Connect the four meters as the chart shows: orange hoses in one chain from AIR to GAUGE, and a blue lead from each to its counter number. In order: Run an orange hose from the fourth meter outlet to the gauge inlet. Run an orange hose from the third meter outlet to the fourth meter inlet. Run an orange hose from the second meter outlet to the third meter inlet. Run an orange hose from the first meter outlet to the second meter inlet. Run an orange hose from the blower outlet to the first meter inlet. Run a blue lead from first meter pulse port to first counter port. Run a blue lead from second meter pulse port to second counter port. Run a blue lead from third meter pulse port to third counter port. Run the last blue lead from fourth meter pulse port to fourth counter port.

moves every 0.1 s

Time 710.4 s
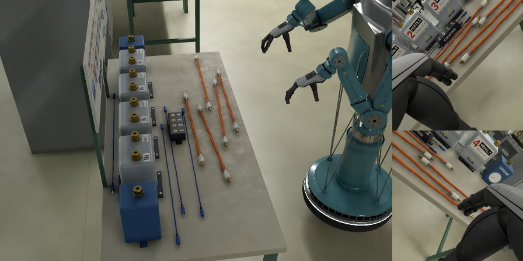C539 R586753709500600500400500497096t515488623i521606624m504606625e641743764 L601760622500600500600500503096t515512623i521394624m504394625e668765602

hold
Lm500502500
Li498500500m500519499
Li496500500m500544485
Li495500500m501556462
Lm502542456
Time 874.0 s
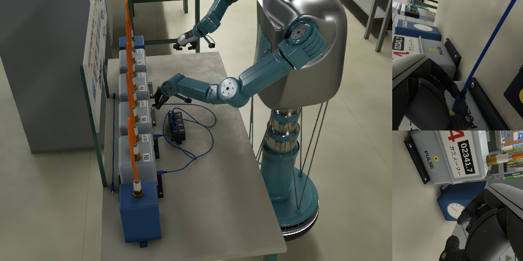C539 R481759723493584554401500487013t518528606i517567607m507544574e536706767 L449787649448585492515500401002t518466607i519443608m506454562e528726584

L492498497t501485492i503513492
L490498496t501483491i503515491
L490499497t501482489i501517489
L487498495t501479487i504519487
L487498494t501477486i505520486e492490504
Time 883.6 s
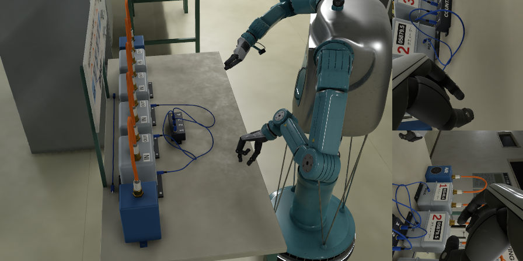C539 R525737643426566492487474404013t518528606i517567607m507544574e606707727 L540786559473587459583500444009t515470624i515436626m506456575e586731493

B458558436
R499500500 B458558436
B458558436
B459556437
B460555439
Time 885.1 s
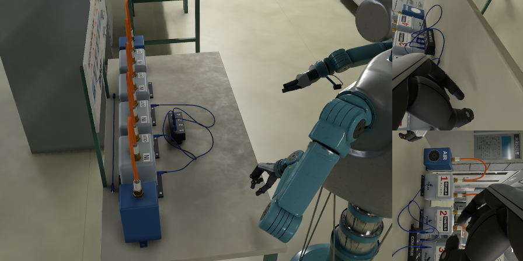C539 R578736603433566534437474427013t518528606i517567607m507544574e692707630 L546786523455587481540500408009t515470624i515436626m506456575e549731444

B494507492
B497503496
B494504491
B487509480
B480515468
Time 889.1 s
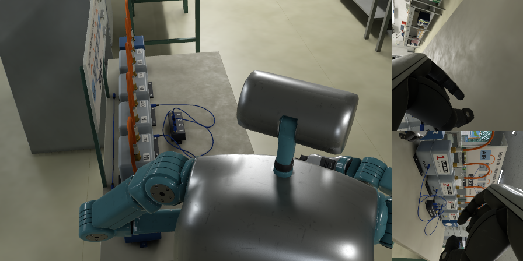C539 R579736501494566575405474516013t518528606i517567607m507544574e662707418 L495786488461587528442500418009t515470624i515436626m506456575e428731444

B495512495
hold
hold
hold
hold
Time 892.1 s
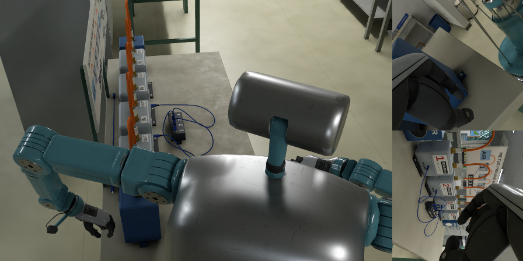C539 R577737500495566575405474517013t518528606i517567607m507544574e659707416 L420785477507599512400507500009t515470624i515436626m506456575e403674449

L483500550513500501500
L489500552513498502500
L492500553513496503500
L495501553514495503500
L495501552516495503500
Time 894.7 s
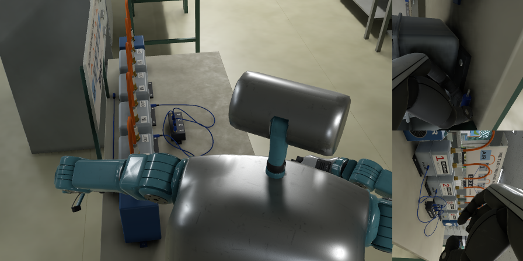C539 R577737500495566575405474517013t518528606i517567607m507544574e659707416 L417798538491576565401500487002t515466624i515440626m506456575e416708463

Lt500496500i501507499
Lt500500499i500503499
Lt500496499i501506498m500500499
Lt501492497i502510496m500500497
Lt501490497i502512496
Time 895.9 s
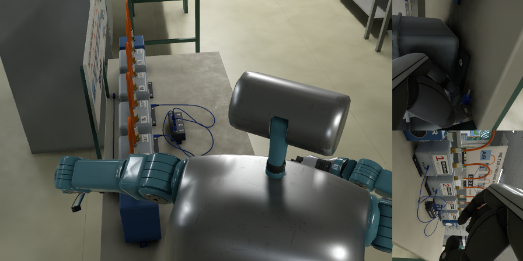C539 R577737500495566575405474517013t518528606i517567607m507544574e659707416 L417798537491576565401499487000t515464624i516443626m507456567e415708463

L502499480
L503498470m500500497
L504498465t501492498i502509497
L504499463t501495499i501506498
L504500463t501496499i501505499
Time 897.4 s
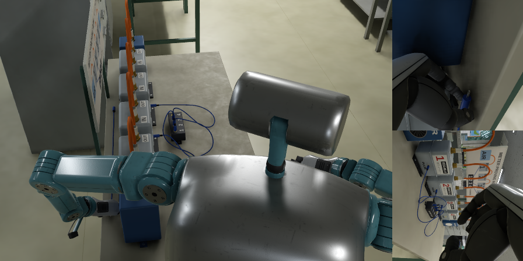C539 R577737500495566575405474517013t518528606i517567607m507544574e659707416 L420798511491576564401499487009t515471624i515437625m507457567e406695452

Lt500501500i499493500
Lm500500502
L499493500t500499500i500496500m499500506
L496483500t501495499i501504499m499500505
L490474500t501491498i501509499m500499500
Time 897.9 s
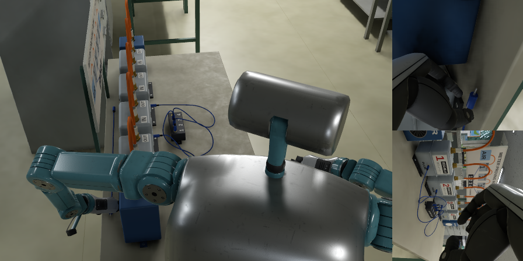C539 R577736500495566575405474517013t518528606i517567607m507544574e659707416 L419794511491576564401499487009t515469624i515433624m506457573e405691452

L484472498t501490497i501512498m500500497
L480475497t500504501i500499501m500499502
L479480498i499496502m500500502
L485489499i499495502
L494496499m500500502
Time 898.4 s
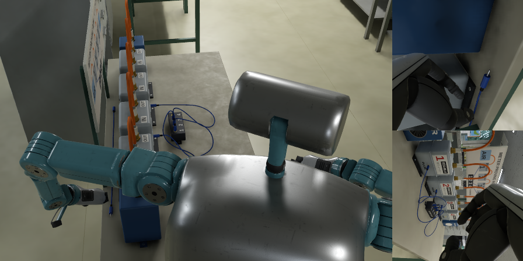C539 R577736500495566575405474517013t518528606i517567607m507544574e659707416 L410783510491576564401499487010t515471624i515434626m506457573e404681452

hold
L500500500
hold
Lt500504501i500495501
Lt499515502i499484502
Lt500527501i499474501
Lt501531499i500473499
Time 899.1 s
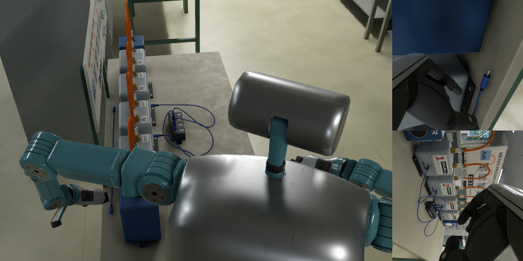C539 R577736500495566575405474517013t518528606i517567607m507544574e659707416 L410783510491576564401499487031t515484626i514420628m506457575e404681452

Lt501528497i501481498
Lt500517497i501484496
hold
hold
hold
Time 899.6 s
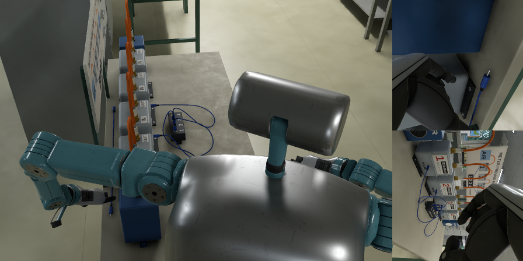C539 R577736500495566575405474517013t518528606i517567607m507544574e659707416 L410783510491576564401499487069t515511623i515397625m506457575e404681452

L500501500499500499500t500498500i500501500
L501502502494500499500t500490501i500507501
L501504504488500498500t500485501i500512501
L501505505485499498500t500486497
L501506504485499498500t500488491
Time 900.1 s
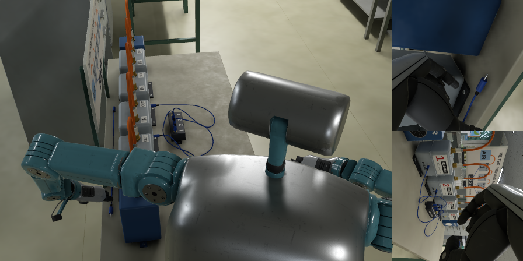C539 R577737500495566575405474517013t518528606i517567607m507544574e659707416 L411786511493586550401500487047t516496623i515410626m506457575e404682453

L501505505485499498500t501487483i500505491
L501506505485499498500i500508486
L501506505485500498500t501489490i501510482
L502506504486500498500t500490496i501509488
L501504502490499499500i501510495
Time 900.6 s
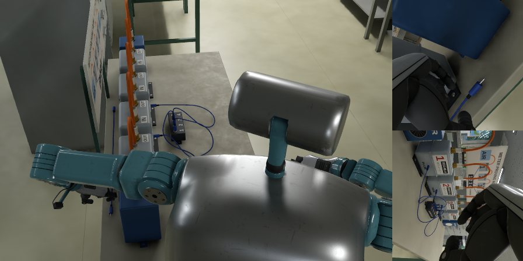C539 R577737500495566575405474517013t518528606i517567607m507544574e659707416 L411789512497596527401500486023t517479606i516424608m506457575e406690454

Li500506499
Lt500499500i500505500
Lt501498500i501505500
Lt501494500i501505500
Lt500498500i500505500
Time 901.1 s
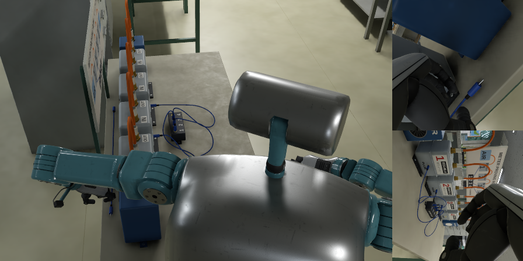C539 R577737500495566575405474517013t518528606i517567607m507544574e659707416 L411789512496597525401500486013t517473606i517433608m506457575e406691455

Lt500498500i500504500
Lt500499500
Lt500498500
Lt500500499i500502499m500500499
Lt500498499i501504499m500500497
Lt500501500i500501500m500499500
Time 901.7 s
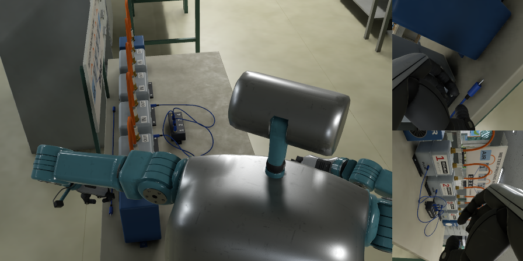C539 R577737500495566575405474517013t518528606i517567607m507544574e659707416 L411789512496597525401500486008t517471606i518438607m506457573e406691455

Lt500498500i500502500m500500499
Lt500500501i499498501m500500502
hold
Li500498500
L501502500
L509512502500502500500
L517522505501504500500e508518507
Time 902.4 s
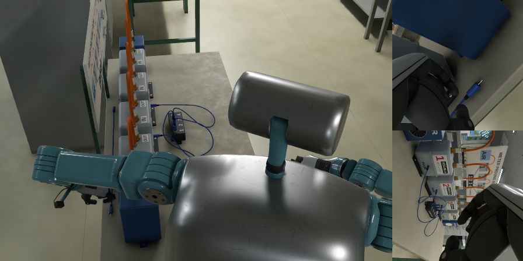C539 R577736500495566575405474517013t518528606i517567607m507544574e659707416 L413791512497597525401500487009t517470607i518436608m506457574e407693455

L518525505501504500500e509522508
L514522504
L509519501500501501500
L505514501500501501500
L502508500
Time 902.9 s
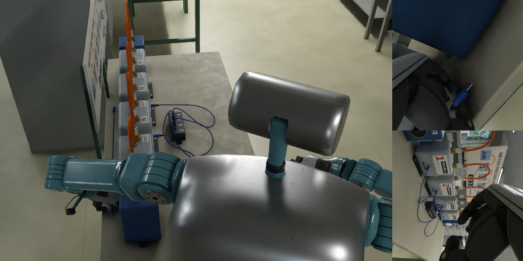C539 R577736500495566575405474517013t518528606i517567607m507544574e659707416 L419802514497596526400500491009t517470607i518436608m506457574e411703458

L500503500
hold
Lt500495500i500504501
hold
hold
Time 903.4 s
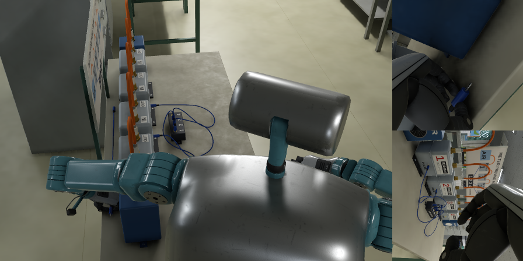C539 R577737500495566575405474517013t518528606i517567607m507544574e659707416 L419802514497596526400500491004t517467606i518439607m506457574e411703458

L499502500500500500500i500504501
Li500504501
Li500502501
Lt501496497i501504498m500500498
Lt502489493i502510494m500500497
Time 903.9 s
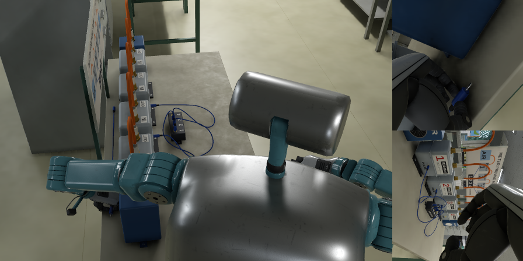C539 R577737500495566575405474517013t518528606i517567607m507544574e659707416 L419802514498596526400500491001t517465606i519442607m506457573e411703458

Lt502484490i503515491m500500497
L499502499t502486492i503514492m500500497
Lt502485492i503516491m500500497
Lm500500497
Lm500500497
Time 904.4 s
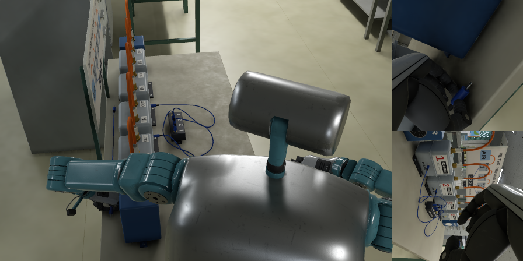C539 R577736500495566575405474517013t518528606i517567607m507544574e659707416 L419802514498596526400500491000t518463605i519442607m506456569e411703458

Lm500500497
hold
L497495493499504501500m500500497
L492482481499510502500
L492474469500513502500t501487493i502514491m500500497
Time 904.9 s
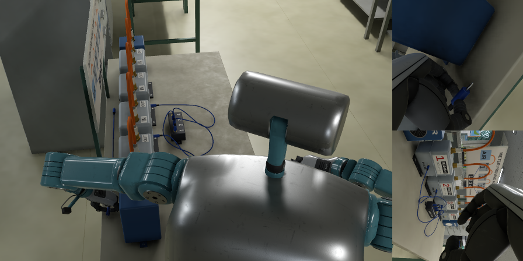C539 R577737501495566575405474517013t518528606i517567607m507544574e659707416 L417798509498597526400498500000t518463605i519443607m506456565e409699457

L497478457499512501500t501489495i502512493m500499498
L501484450499510501500t501488494i502513492
L502486448499509501500t502486493i503515491m500499499
L504487449498508501500t502485492i503516490
L508488450497507501500
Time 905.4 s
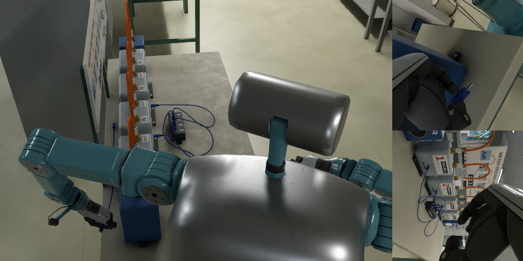C539 R577736500495566575405474517013t518528606i517567607m507544574e659707416 L419789483500597524402495517000t517463605i519443607m506455563e404678452

L515489452496504500500
L523490456494500500500t502487493i502514490
L532492462491496501500t502486493i502515490
L540495470489492501500t503485492i502516489
L545498478488489501500
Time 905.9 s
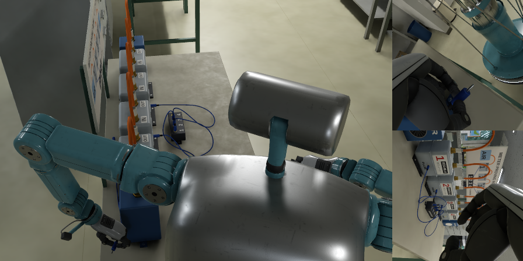C539 R577736500495566575405474517013t518528606i517567607m507544574e659707416 L435785463497599510401496512000t517463605i519443607m506455562e405667452

L546500486489486500500
L546500493490485500500
L545500499492484500500
L542501504495483500500
L539501509497482499500
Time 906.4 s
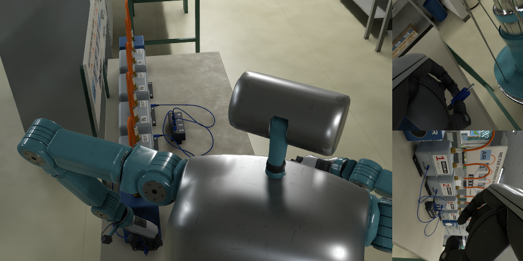C539 R577737500495566575405474517013t518528606i517567607m507544574e659707416 L458786461496600495402495483000t517463605i519443607m506455562e405672454

L536501513499482499500t502489495i502513492
L534501516500482500500t502493497i501509494m500499499
L533500519502482500500t502495498i501507495
L531499521504482500500
L530499523504482501500m500500501
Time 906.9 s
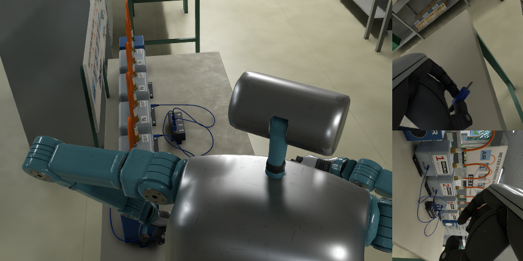C539 R577736500495566575405474517013t518528606i517567607m507544574e659707416 L475786470498600496413496452001t519465606i519443607m506454562e404684453

L528499524504482501500t501492497i502509495
L527500523505482501500t500493497i501508495
L526500524505482502500t500494498i501507496
L527500523505483502500t500493497i501508495
L526500523505483502500t500491496i502510494
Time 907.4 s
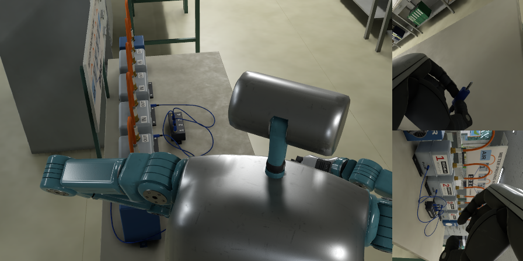C539 R577736500495566575405474517013t518528606i517567607m507544574e659707416 L489786483495600502433499426001t518465606i519443607m506454563e410702456

L520500518504486501500t501489495i503511493
L510499509t501490495
Lt500493497i500509494
L500500500500500500500t501495498i494506495
Lt503495498
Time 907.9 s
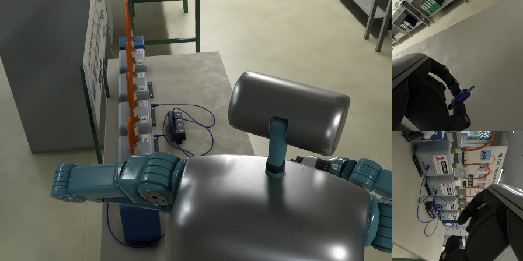C539 R577736500495566575405474517013t518528606i517567607m507544574e659707416 L493786486494600504440500420001t516464605i521443607m506454563e414710457

hold
Li501507496
hold
hold
hold
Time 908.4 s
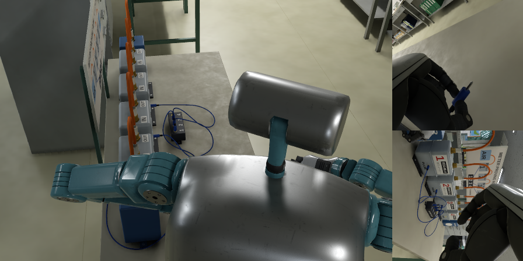C539 R577737500495566575405474517013t518528606i517567607m507544574e659707416 L493786486494600504440500420001t519465606i519443607m506454563e414710457

hold
hold
B501497501
B504491504
B509482507
B514473511
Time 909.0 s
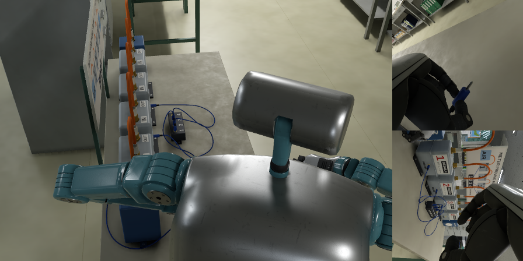C539 R580736501494566575405474516013t518528606i517567607m507544574e663707419 L496786487494600504441500419001t519465606i519443607m506454563e417710456

B518464514
B521457517
B524451520
B527446522
B529442524
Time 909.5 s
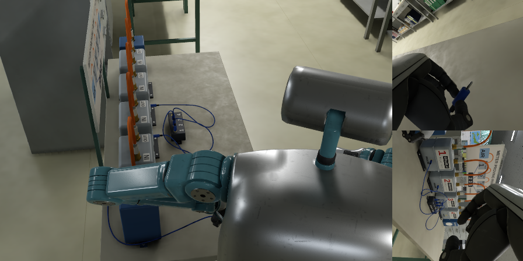C539 R597736509490566574404474510013t518528606i517567607m507544574e687707433 L514786489494600504446500416001t519465606i519443607m506454563e440710454

B530441524
B530441524
B530442524
B528444523
B526448522
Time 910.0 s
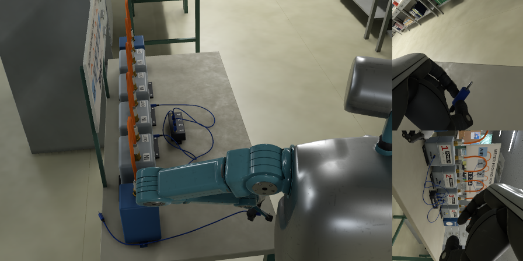C539 R624737524482567573403474500013t518528606i517567607m507544574e719707455 L544786496493600503455500411001t519465606i519443607m506454563e470710453

B523453519
L499500499 B520459516
Lt500494498 B516467513
B512476510
B507485507
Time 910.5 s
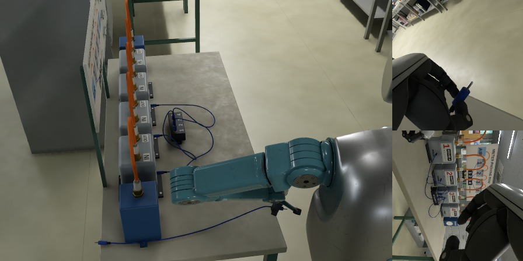C539 R640737533478566571404474495013t518528606i517567607m507544574e738707470 L561786501493600503460500408001t519465606i519443607m506454563e490710454

B503494504
B504497506
B510494515
B519487527
B526482539
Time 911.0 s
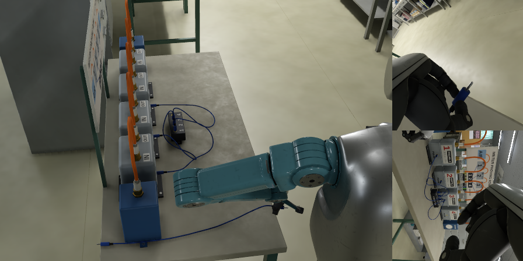C539 R638736539475566570404474490013t518528606i517567607m507544574e740707481 L561786502493600503465500406001t518465606i519443607m506454563e493709452

B533477549
B539474557
B544471565
B547470571
B550468575
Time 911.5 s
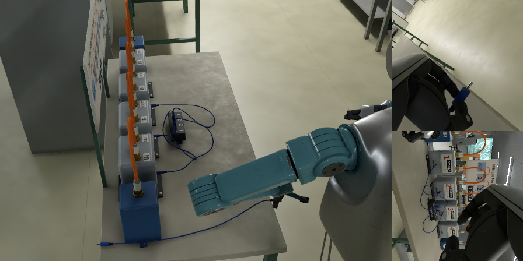C539 R626737563460566563409474469013t518528606i517567607m507544574e738707528 L560786510493600501486500401001t518465606i519443607m506454563e504709445

B552467577
B553467577
B552468576
B550469574
B546470570
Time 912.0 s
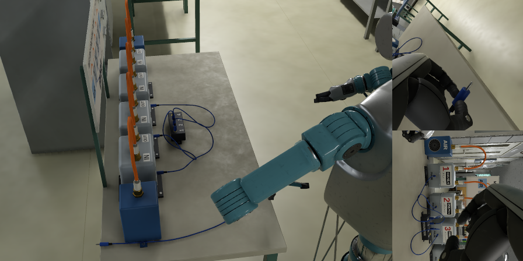C539 R603737588443567549421474444013t518528606i517567607m507544574e720707587 L554786518493600499515500401001t518465606i519443607m506454563e520709441

B542473563
B537476555
B531480546
B524484536
B516488526
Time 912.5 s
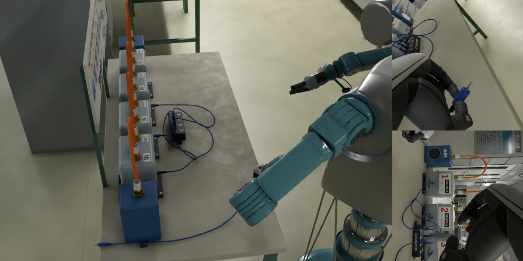C539 R583737601435567536434474430013t518528606i517567607m507544574e698707623 L549786523493600497535500406001t518465606i519443607m506454563e531709440

B508493514
B503497505
B503495505
Lt499494497i502507495 B505489511
B509482517
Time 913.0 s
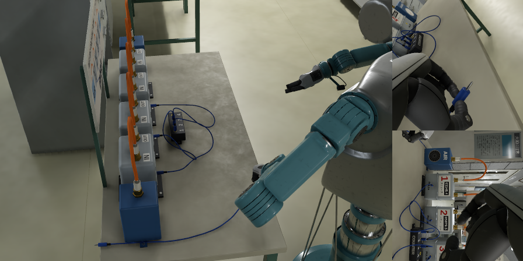C539 R580736603433566534437474427013t518528606i517567607m507544574e694707630 L550786523494600497538500408001t518465606i519443607m506454563e534709440

B513476523
B516470529
B519465535
B522460540
B524456544
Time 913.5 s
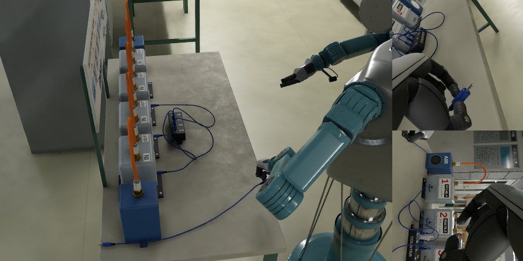C539 R576736613430566526446474420013t518528606i517567607m507544574e686707654 L554786531494600497549500413001t517465606i520443607m506454563e549709447

B527452548
B529448552
B531445556
B533442558
B534440560
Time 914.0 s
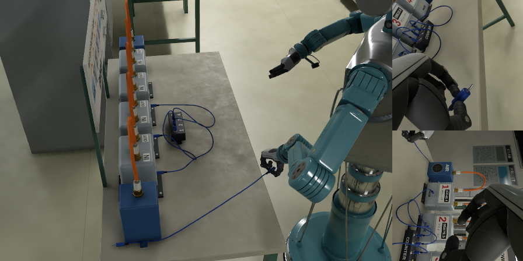C539 R565736630426566511463474411013t518528606i517567607m507544574e664707691 L560786545494600495565500424001t517465606i520443607m506454563e572709461

B535439562
Lt503492497i501509494 B535438563
Lt504490496i501510493 B535437563
Lt504488494i501510496 B535438562
Lt502489494i501508497 B535439561
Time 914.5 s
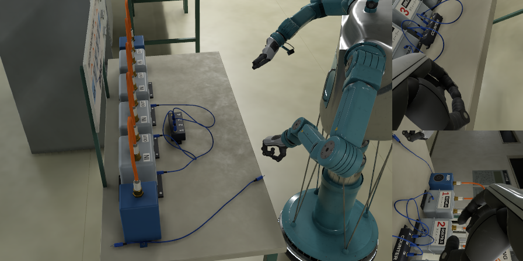C539 R548736646426566493485474405013t518528606i517567607m507544574e630707729 L564786562496600494581500442000t518460604i520448604m506454563e595709483

Lt500501502i499499504m500502512 B534440560
Lt500499502i500500503 B533442558
Lt500498502 B496508492
Lt500499500
Lt501492496i501507496m500500498
